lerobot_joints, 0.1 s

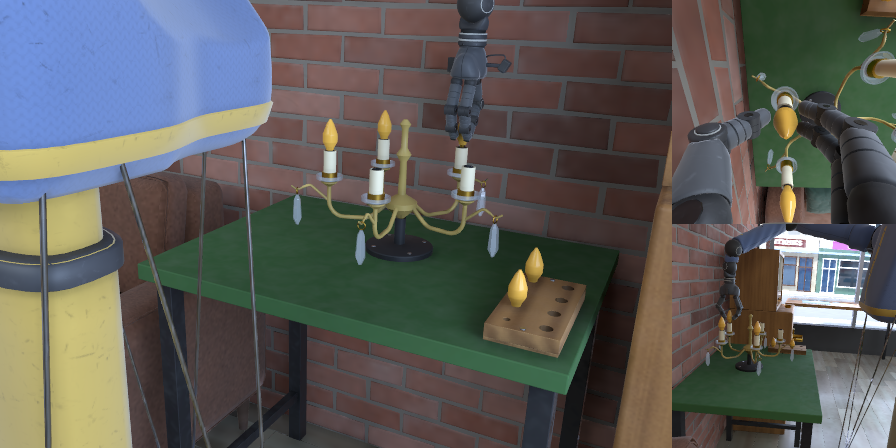R joints 108 25 -129 89 -59 16 -29, 852 -177 258, 0 0 -100, -100 -5 0, 35, tips 0 -29 176, 15 28 178, -15 28 178. Torso joints 838. Base. Camera -544 -728 520, 80 51 -32, 54 -84 2
{"j1.pos": 107.8, "j2.pos": 24.7, "j3.pos": -129.3, "j4.pos": 89.5, "j5.pos": -58.6, "j6.pos": 16.2, "j7.pos": -29.1, "grip.pos": 23, "thumb_x.pos": 0.0, "thumb_y.pos": -29.2, "thumb_z.pos": 176.3, "index_x.pos": 15.2, "index_y.pos": 27.8, "index_z.pos": 177.8, "middle_x.pos": -15.2, "middle_y.pos": 28.3, "middle_z.pos": 177.8, "t1.pos": 837.6, "forward.pos": 0.0, "left.pos": 0.0, "turn_left.pos": 0.0}

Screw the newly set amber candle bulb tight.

{"j1.pos": 110.3, "j2.pos": 22.6, "j3.pos": -134.2, "j4.pos": 90.0, "j5.pos": -54.1, "j6.pos": 18.5, "j7.pos": -53.4, "grip.pos": 23, "thumb_x.pos": 0.0, "thumb_y.pos": -29.2, "thumb_z.pos": 176.2, "index_x.pos": 15.2, "index_y.pos": 27.9, "index_z.pos": 177.7, "middle_x.pos": -15.2, "middle_y.pos": 28.6, "middle_z.pos": 177.8, "t1.pos": 837.4, "forward.pos": 0.0, "left.pos": 0.0, "turn_left.pos": 0.0}
